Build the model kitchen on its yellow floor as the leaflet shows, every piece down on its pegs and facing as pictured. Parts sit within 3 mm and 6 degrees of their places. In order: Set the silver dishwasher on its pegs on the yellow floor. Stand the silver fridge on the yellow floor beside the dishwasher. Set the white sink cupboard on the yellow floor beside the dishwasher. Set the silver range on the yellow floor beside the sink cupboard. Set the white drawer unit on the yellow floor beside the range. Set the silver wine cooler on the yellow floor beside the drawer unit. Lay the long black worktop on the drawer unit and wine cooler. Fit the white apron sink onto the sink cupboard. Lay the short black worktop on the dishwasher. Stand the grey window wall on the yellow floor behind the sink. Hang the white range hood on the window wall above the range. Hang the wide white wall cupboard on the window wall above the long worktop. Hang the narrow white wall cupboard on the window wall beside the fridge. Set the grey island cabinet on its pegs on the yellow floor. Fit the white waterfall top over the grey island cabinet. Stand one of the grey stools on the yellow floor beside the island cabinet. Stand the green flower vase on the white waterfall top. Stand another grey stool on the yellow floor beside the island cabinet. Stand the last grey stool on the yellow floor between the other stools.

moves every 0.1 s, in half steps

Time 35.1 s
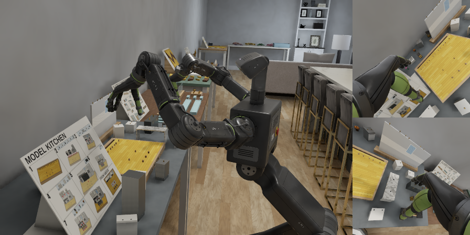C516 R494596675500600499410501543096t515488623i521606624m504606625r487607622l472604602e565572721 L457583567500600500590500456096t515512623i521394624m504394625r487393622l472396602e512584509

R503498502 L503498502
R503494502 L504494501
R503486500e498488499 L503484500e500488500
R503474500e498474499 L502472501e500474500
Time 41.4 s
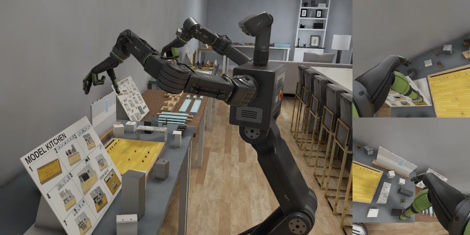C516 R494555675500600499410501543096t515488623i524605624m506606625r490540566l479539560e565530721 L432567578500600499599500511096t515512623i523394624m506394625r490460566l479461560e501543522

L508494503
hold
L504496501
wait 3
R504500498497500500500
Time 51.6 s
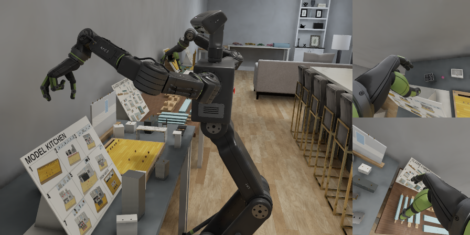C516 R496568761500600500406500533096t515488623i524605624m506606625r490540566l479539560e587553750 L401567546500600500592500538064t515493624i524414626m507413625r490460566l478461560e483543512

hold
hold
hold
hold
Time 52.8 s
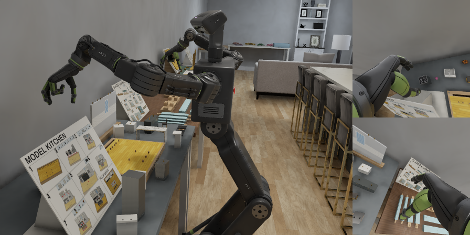C516 R496568760500600500406500533096t515488623i524605624m506606625r490540566l479539560e587553750 L399572554500600500596500528064t515493624i524414626m507413625r490460566l478461560e479545514

L474568597500540500500
L474574604502542501500e459516537
L475574602502542501500
L474572601502542501500
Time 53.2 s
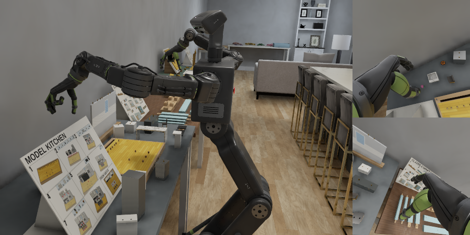C516 R496568761500600500406500533096t515488623i524605624m506606625r490540566l479539560e587553750 L392590579500600499600500494064t515493624i524414626m507413625r490460566l478461560e470549522

L474572601502542501500
L474574601500542500500
L475572599500540500500e458532568
L474572601502540501500e459536576
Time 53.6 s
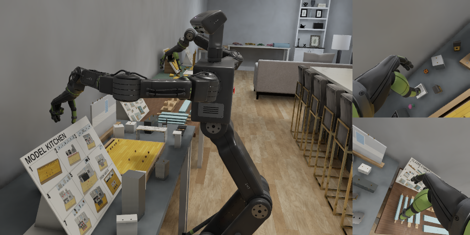C516 R496568761500600500406500533096t515488623i524605624m506606625r490540566l479539560e587553749 L386606601501600499593499464064t515493624i524413626m507413625r490460566l478461560e460556536

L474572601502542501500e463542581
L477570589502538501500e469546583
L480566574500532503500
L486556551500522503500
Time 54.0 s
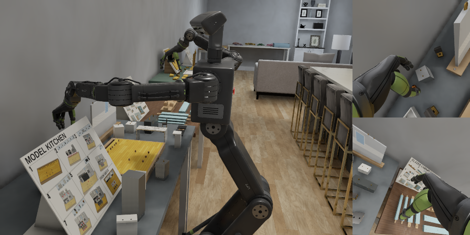C516 R496568761500600500406500533096t515488623i524605624m506606625r490540566l479539560e587554750 L381622622500600499579499439064t515493624i524413626m507413625r490460566l478461560e454566554

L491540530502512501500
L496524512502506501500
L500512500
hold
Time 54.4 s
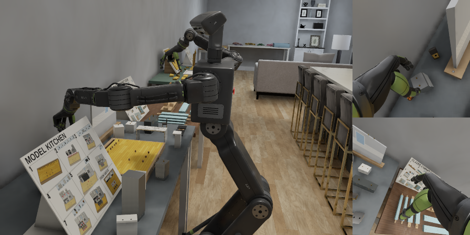C516 R496568761500600500406500533096t515488623i524605624m506606625r490540566l479539560e587554750 L379628626500600500575500434064t515493624i524413626m507413625r490460566l478461560e453570559

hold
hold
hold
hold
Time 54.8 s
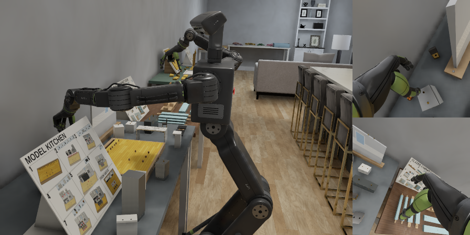C516 R496568761500600500406500533096t515488623i524605624m506606625r490540566l479539560e587554750 L379629626500600500575500434064t515493624i524413626m507413625r490460566l478461560e453570559

hold
hold
L512492489
L526486479
